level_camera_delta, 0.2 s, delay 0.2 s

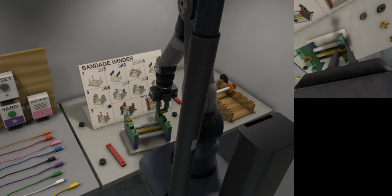R 92 726 911, 0 100 0, 94 0 35, 27. Base. Camera 851, 2 59 81, 100 -4 0

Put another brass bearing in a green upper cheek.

R501513499500500500474 B500500500
